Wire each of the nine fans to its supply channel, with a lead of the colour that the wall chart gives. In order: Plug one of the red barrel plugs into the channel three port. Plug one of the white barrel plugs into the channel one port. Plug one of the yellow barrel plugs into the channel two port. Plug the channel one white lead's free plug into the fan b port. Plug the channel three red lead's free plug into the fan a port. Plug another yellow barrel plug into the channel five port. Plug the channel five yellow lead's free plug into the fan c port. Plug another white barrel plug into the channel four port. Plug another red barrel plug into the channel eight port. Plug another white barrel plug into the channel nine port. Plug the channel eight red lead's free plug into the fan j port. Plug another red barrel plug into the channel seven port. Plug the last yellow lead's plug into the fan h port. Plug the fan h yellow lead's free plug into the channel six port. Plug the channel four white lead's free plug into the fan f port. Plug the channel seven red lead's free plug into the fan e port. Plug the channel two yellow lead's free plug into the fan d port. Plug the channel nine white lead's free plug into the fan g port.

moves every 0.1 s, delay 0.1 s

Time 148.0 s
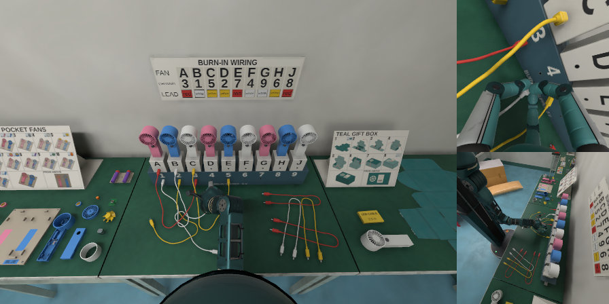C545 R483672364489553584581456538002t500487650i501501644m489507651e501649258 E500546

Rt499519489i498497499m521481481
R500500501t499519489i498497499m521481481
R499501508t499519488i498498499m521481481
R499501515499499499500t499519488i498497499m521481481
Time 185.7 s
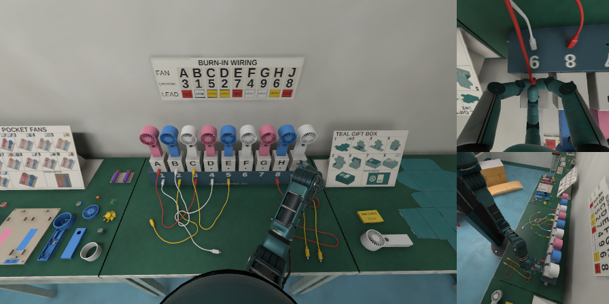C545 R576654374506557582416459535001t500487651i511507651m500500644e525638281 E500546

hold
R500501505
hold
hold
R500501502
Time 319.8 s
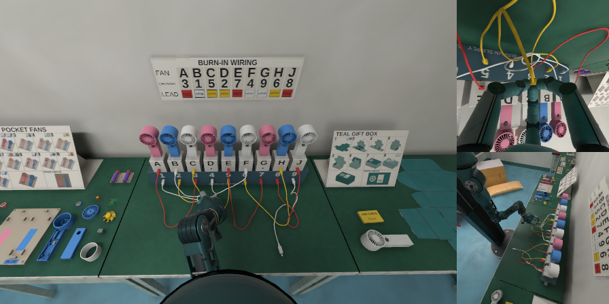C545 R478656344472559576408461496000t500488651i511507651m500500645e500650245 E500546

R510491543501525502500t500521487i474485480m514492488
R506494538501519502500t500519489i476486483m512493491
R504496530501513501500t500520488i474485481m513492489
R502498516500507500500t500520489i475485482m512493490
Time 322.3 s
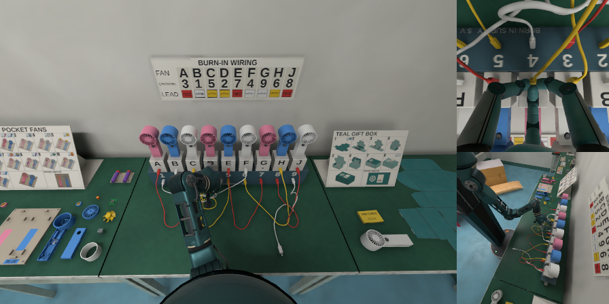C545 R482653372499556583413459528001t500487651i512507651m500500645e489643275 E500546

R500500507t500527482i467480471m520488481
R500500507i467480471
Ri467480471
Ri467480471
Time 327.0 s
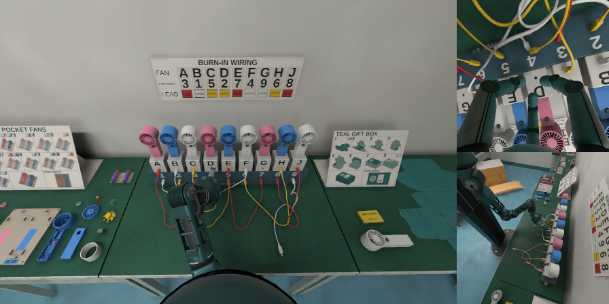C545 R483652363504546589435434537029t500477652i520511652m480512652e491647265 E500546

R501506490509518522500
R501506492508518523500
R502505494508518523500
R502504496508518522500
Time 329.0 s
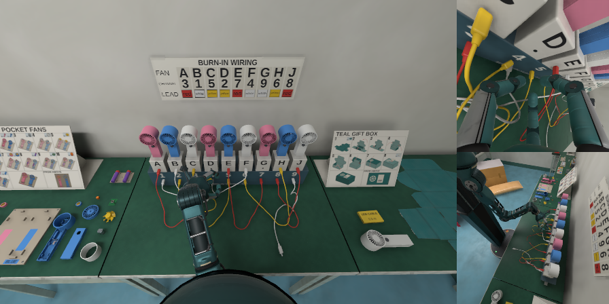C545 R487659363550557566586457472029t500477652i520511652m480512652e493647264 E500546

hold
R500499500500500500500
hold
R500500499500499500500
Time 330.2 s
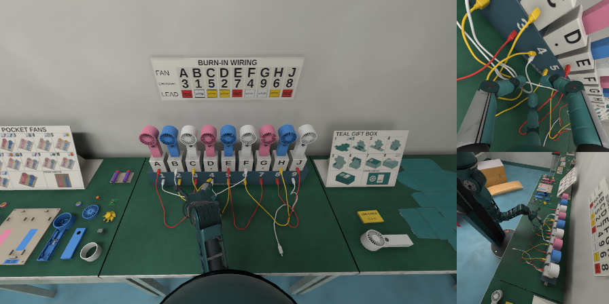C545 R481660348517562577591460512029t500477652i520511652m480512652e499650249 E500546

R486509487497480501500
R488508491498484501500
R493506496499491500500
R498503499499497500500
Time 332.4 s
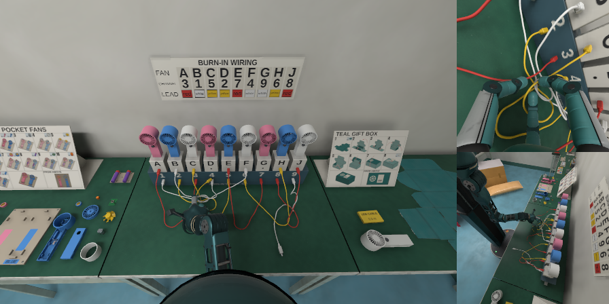C545 R468674346484557580580459545022t500481652i517510652m483510652e501650244 E500546

Rt500505500i496498500m504498500
Rt500505500i496498500m504498500
Rt500505500i496497500m504498500
Rt500505500i496497500m504498500
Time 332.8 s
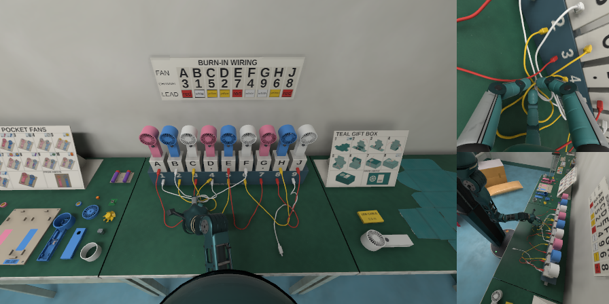C545 R468674346484557580580459545012t500487652i513507653m487507652e501650244 E500546

Rt500505500i495497500m504497500
Rt500505500i495497500m505497500
Rt500506500i495497500m505497500
Rt500507499i494497499m506496499
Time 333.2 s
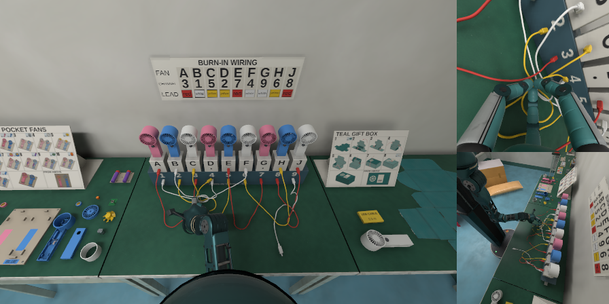C545 R468674346484557580580459545003t500492653i508505653m490506653e501650244 E500546

Rt500507498i494496499m507496498
Rt500504498i494496499
Rt500517491i483490489m519489488
Rt500529481i470483473m532482473
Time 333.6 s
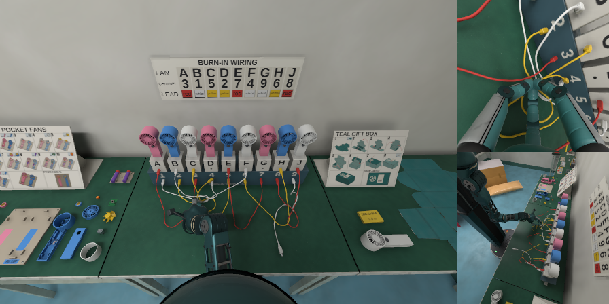C545 R468674346484557580580459545000t500493655i506503655m492505655e501650244 E500546

Rt500537473i462478459m539477460
Ri462478460m538478462
hold
hold
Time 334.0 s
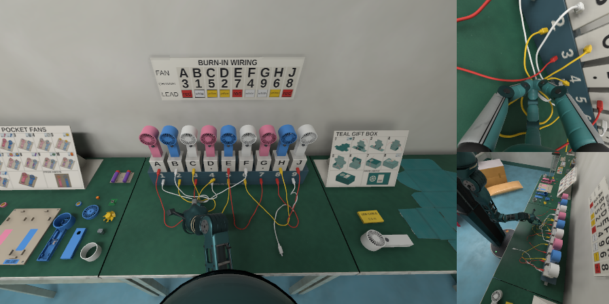C545 R468674346484557580580459545000t500494655i505503654m494503653e501650244 E500546

R500499499t500532477i466480466m534480467
R500497498t500514488i483490484m517490484
R500493497t500490497i506503496m495503496
R500489497499501500500t500483499i515508499m486508500
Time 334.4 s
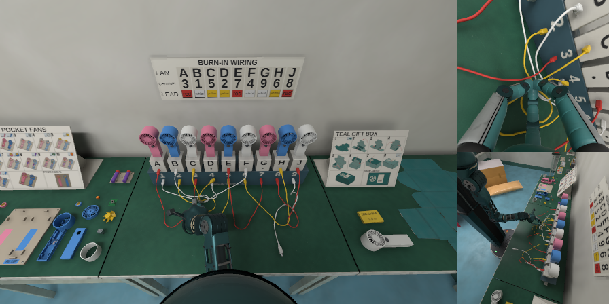C545 R468673345484557580580459545000t500493653i505503652m494504652e501650244 E500546

R500487498496505502500t500483500i517510501m484509501
R500485501493509504500i512507502m489506502
R499484503489514507500t500498500i504502501m496502501
R499485505487517509500
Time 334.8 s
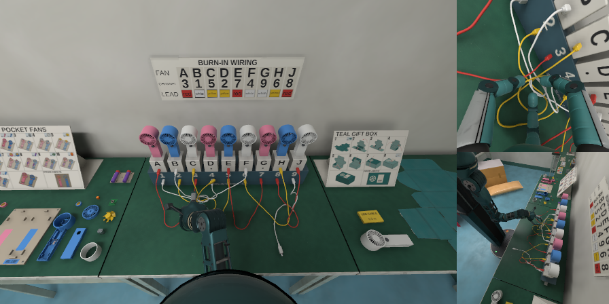C545 R468668345489563577585466540031t500476652i521512652m480512652e500650246 E500546

R499488506486518509500
R500491506485519509500
R500493507485519509500m501500500
R499494508485519510500
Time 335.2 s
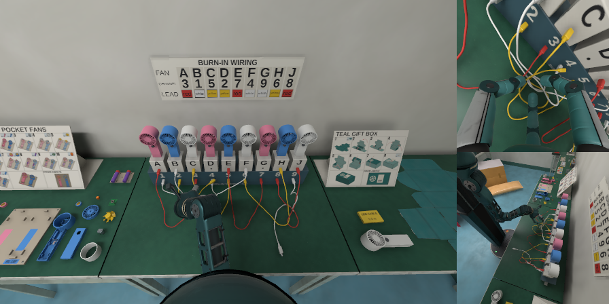C545 R468663347499577564597485520030t500477652i520512652m479512653e498649256 E500546

R499496509485519510500
R500497509485519510500
R500499509485518509500
R500500510485518509500
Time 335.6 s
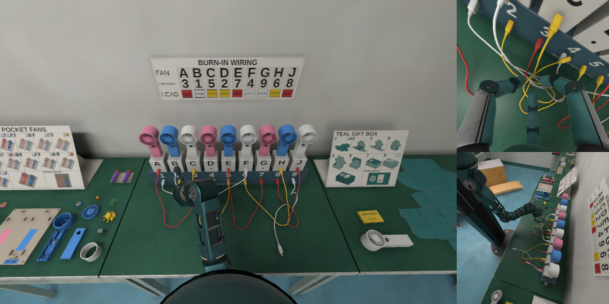C545 R468662350502589545600501493030t500477652i520512652m480512653e496646267 E500546

R501500509488515508500
R501500507491512506500
R500501503495507503500
hold
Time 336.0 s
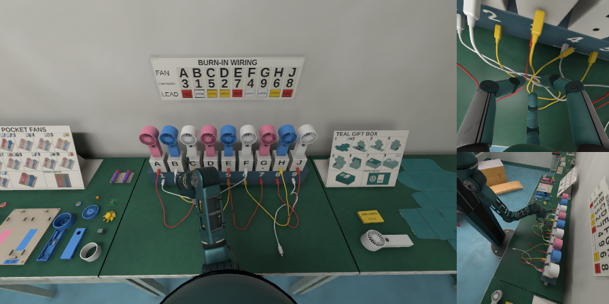C545 R468662353501596529596508473030t500477652i520512652m480512653e495643276 E500546

hold
hold
R500500500500498504500
R500501500500496508500
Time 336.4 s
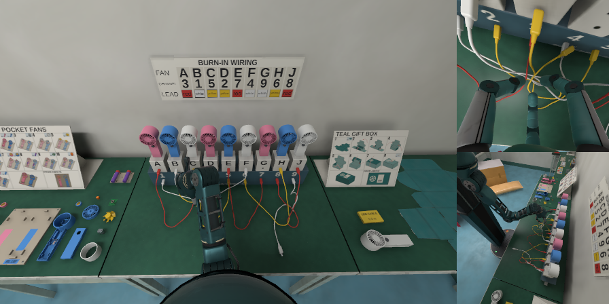C545 R468662353500596528596508472030t500477652i520512652m480512653e495643276 E500546

R500503500500495511500
R500503499500494513500
R500503499499494512500
R500502500499496510500
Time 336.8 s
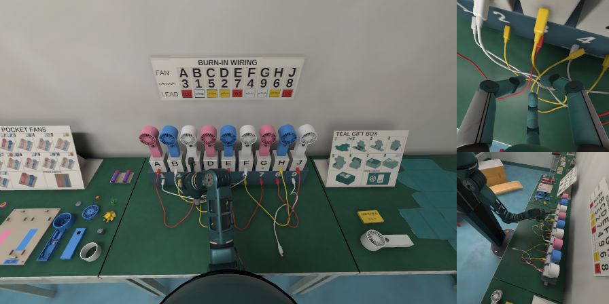C545 R467663352482594527595524480030t500477652i520512652m480512653e498644275 E500546

R500501500500498506500
hold
hold
hold
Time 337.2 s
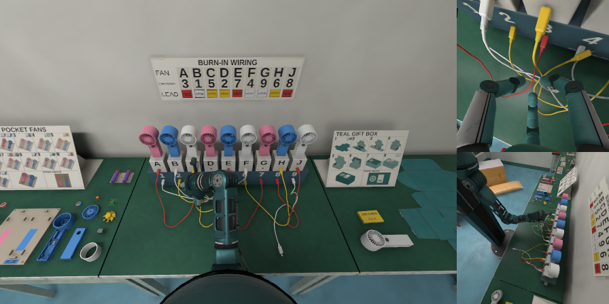C545 R467664352474593527593531482030t500477652i520512652m480512653e500644274 E500546

hold
R506497500504498495500
R513495500509497489500
R518493501514496484500
R520493503516495481500
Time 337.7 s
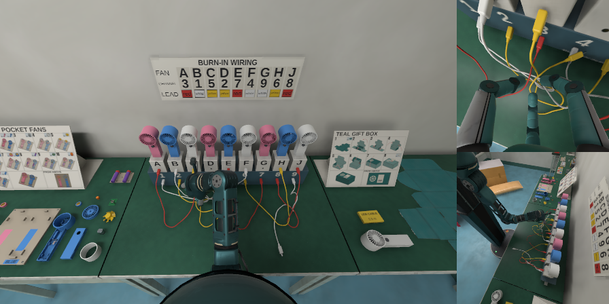C545 R470663352481593532596525486030t500477652i520512652m480512653e500645273 E500546

R521496505517495480500
R520498508518495479500
R518501510518494479500
R516502512518494479500
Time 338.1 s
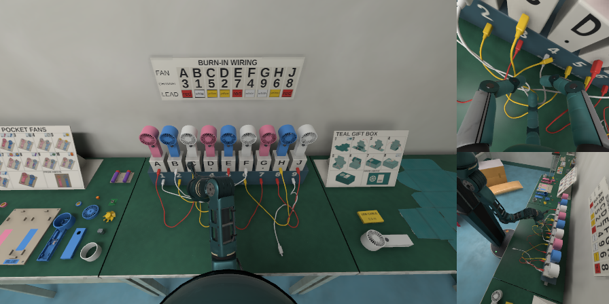C545 R479661355503584554600498497030t500477652i520512652m480512653e499647268 E500546

R514505515518495479500
R513507516518495480500
R509508515515495483500
R506507513512497487500
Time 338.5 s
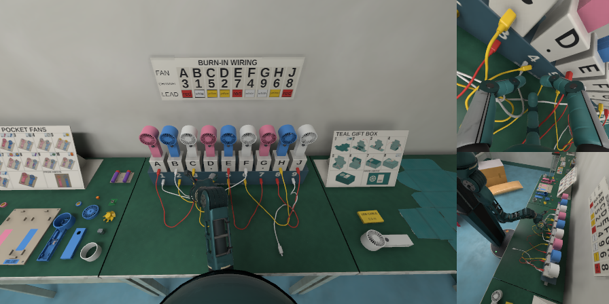C545 R486662362521563575595468500030t500477652i520512652m480512653e499648260 E500546

R503504507507498492500
R501501502
hold
hold
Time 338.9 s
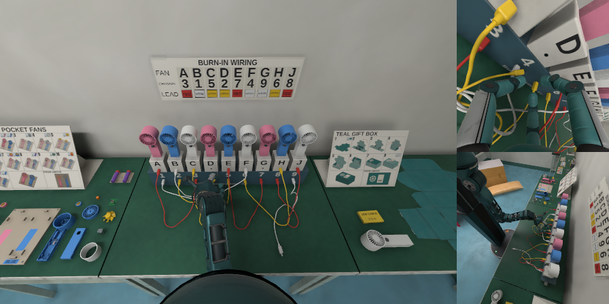C545 R487663366525551582590456499030t500477652i520512652m480512653e499649257 E500546

R494501509
R489503517500501501500
R488507517
R491512512
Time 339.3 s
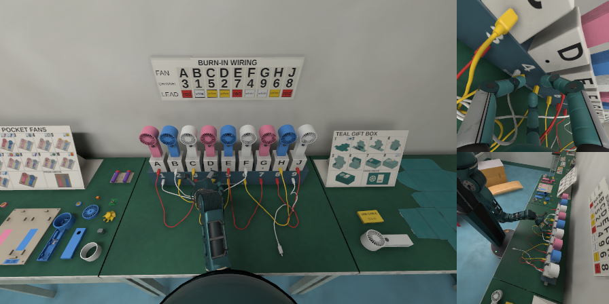C545 R485664369526551582590457499030t500477652i520512652m480512653e498648261 E500546

R495511506
R499509501
R500508500
R500507501t500502500i498499500m503498500
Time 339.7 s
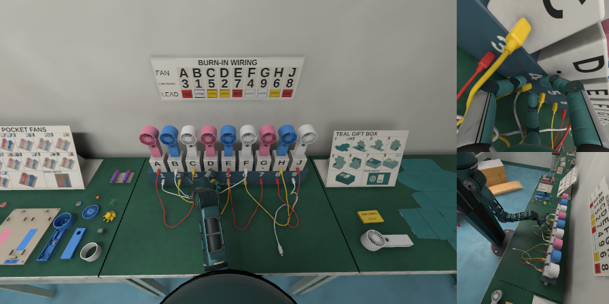C545 R483668373526551582590457498029t500477652i520511652m480512653e497648263 E500546

R501504502t500504500i496498500m505497500
R502502503t500504500
Rt500504500i496498500m504498500
Rt500505500i497498501m505497500
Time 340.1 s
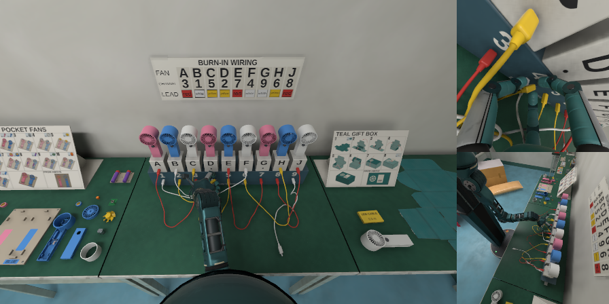C545 R483670373526551582590457499021t500480652i516509652m484509653e497648263 E500546

R500497499i497498501m505497500
R500493496t500501500i496498500m503498499
R501488491t500499500i495497500m500500499
R503484487i495497500
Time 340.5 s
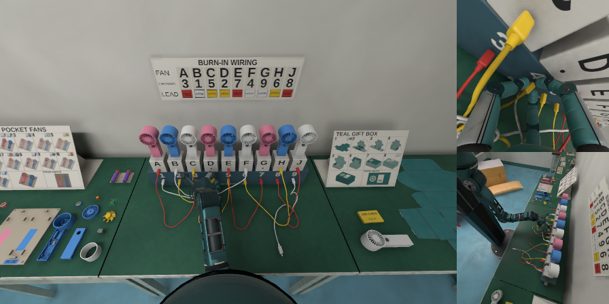C545 R483669372526551582590457499014t500483653i512507653m487507653e497648262 E500546

R504484484i495497500
R505486484i495497500
R503492489t500507497i492496495m508495496
R501497496t500518491i480489484m522488486
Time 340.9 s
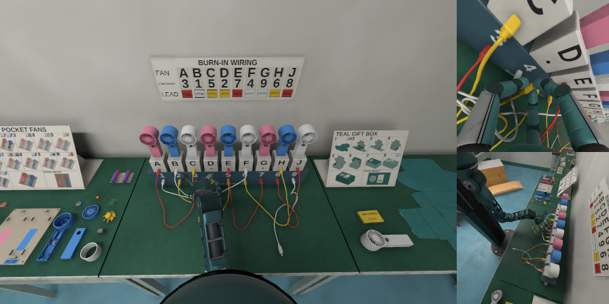C545 R485662366525551582590457499011t500482653i507504653m486508653e498649258 E500546

Rt500522487i476486479m527484480
Rt500521488i482490485m526485480
Ri485491486
R500498492500503501500
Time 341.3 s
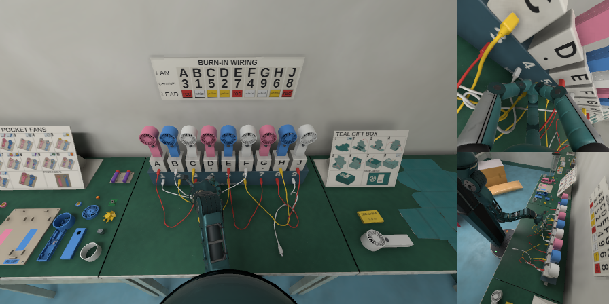C545 R485662365526552582590457499000t500489649i496498646m491505650e498649257 E500546

R500497480499507501500t500494503i510506507m497502502
R500498467499511501500t500498501i506503504m502499499
R500498459499514500500t500511494i492495494m517490489
R502501454499517501500t500524485i477487479m531482475
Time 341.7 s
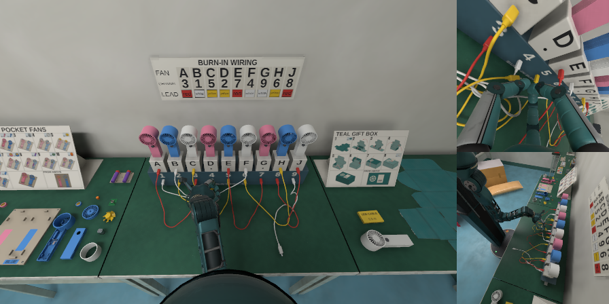C545 R485661357532553579590458491003t500485652i499499648m488507652e498650252 E500546

R504504454499518501500t500527482i473484473m534480470
R506508456499519501500t500496502i508504505m498501501
R508510459499519501500t500500503i506503506m501499502
R508513463498519501500t500501502
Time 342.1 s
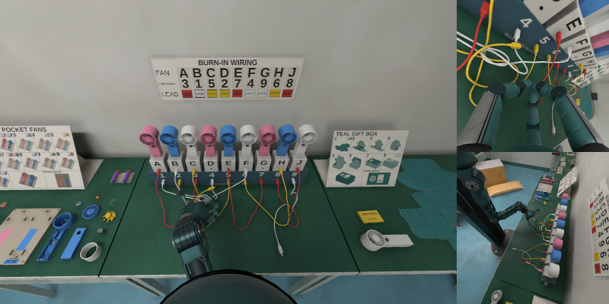C545 R487662338551554567586459469000t500488651i498499647m490506651e502650240 E500546

R508516466498519501500t500505500i503502503m505497500
R508519471499519501500t500507499m506496499
R507518478499516501500t500507499m506496499
R503510489499509500500t500506497i495497497m508496496
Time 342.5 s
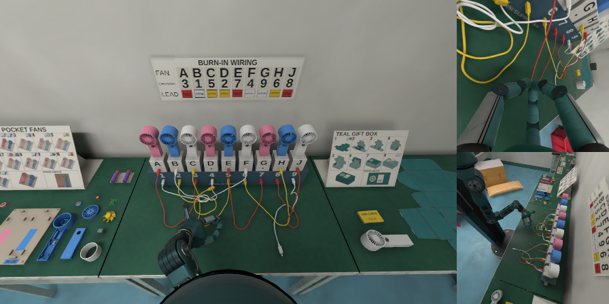C545 R491669323566556550575460447001t500489653i504502653m491505654e507650236 E500546

Rt500506497m508496496
R500500500
R500498501500500501500t500505498i495497497
R500493505501502506500t500500498i501500498m501499497
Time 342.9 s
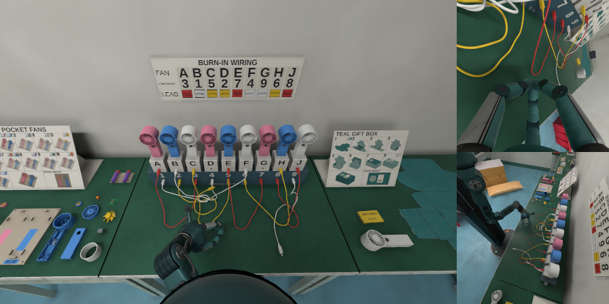C545 R492671319570556544570459442000t500491653i505503653m492504654e507650236 E500546

R499487511501505511500t500491499i510506499m493504498
R497482519501507516500t500487499i515509500m488507499
R495481526502508520500
R494483531502509522500t500494500
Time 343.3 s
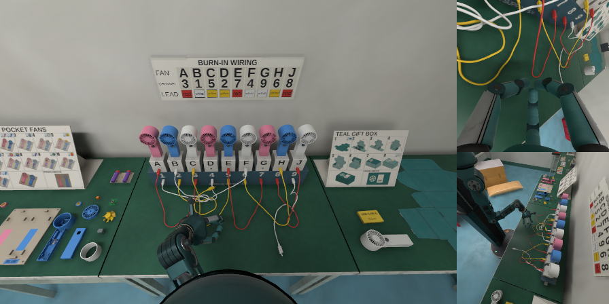C545 R492667324563566541572471437014t500483652i512507652m487508652e503650240 E500546

R493486534502510522500
R492490536502510522500
R492493537503509522500
R492496537503509522500
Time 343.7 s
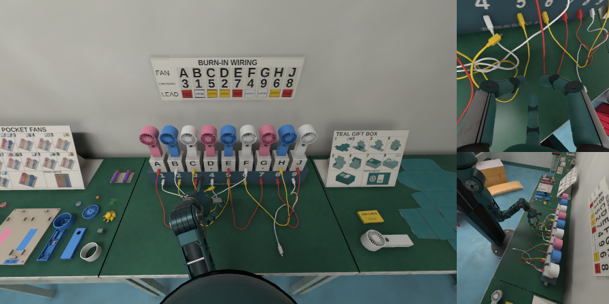C545 R488661338544582535567495426029t500477652i520512653m480511653e496649254 E500546

R492499537503509522500
R494503536503509522500
R496505533503509521500
R498506526502508517500
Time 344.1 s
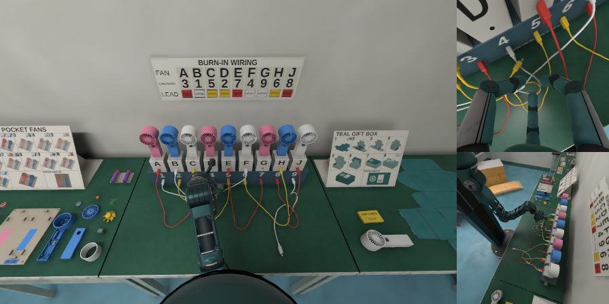C545 R484661354520592534554518418030t500477652i520512653m480511653e495647266 E500546

R499505518502505513500
R500503509501502507500
R500501502501501502500
hold
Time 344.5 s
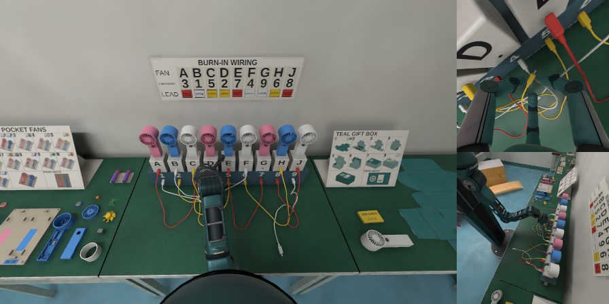C545 R483663362505594534542529414030t500477652i520512653m480511653e497646270 E500546

R500500499500500500500
hold
hold
R500508500499498502500
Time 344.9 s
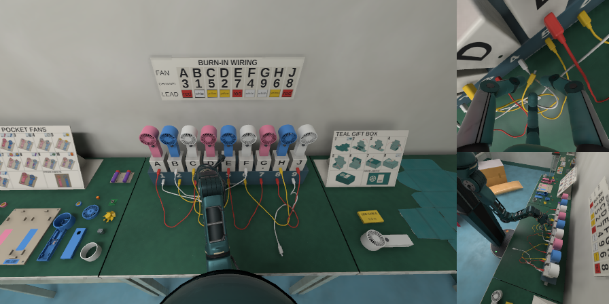C545 R483663362505594535542530414030t500477652i520512653m480511653e497646269 E500546

R500514500498496503500
R500517501498496504500
R500516503499496504500
R500514503
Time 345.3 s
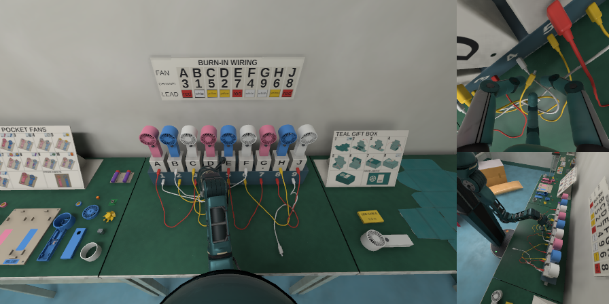C545 R483668362500594533544530415030t500477652i520512653m480511653e498646269 E500546

R500510503
R500507503
R500505502
R500502501
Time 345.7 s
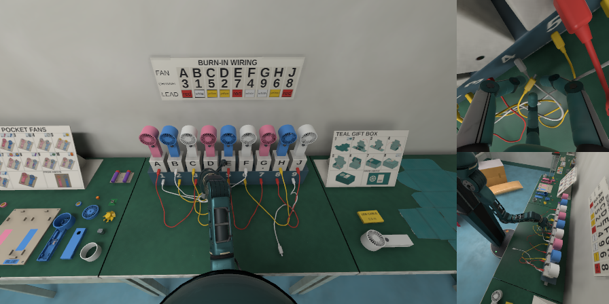C545 R483673363497595532545530416030t500477652i520512653m480511652e498646268 E500546

hold
Rt500502500i497498500m502499500
Rt500504500i495497500m504498500
Rt500504500m504498500
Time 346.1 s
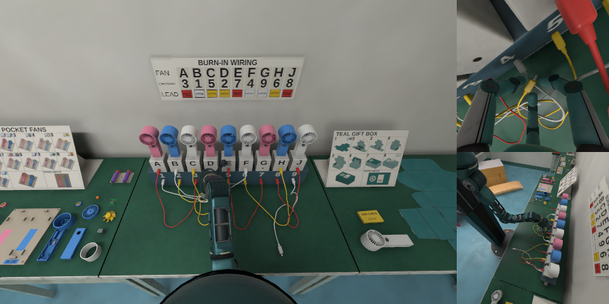C545 R483673364497595532545530416027t500478652i519511653m481511652e498646268 E500546

Rt500504500i495497500m504497500
Rt500504500i495497500m504497500
Rt500502500i495497500m505497500
Ri497498499m502499499
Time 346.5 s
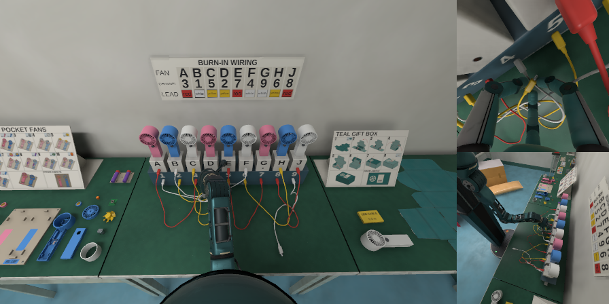C545 R483673364497595532545530416018t500482653i514508653m486508653e498646268 E500546

Rt500508496i490494494m509495495
Rt500514494i483490490m515491491
Rt500518492i481489488m518489489
R500499500
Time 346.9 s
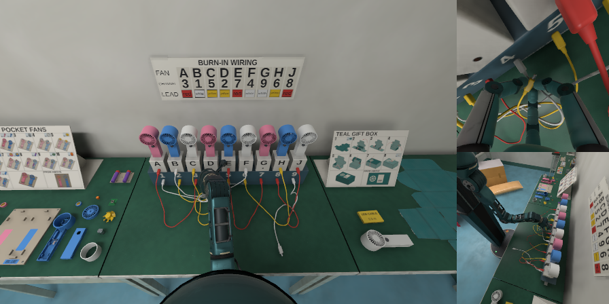C545 R483673364497595532545530416008t500481653i508505650m492505650e498646268 E500546

R500494498
R500488495
R500481491
R500479489
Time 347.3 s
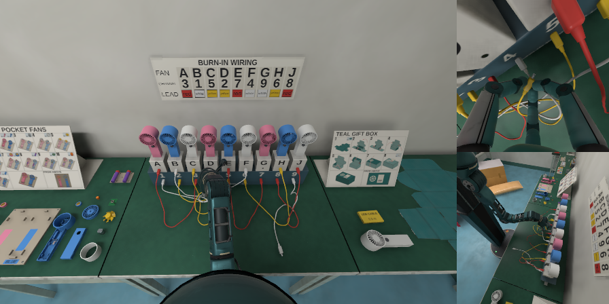C545 R483670362497595533545530416007t500481653i507504650m493504650e498646268 E500546

R500485492
hold
hold
hold
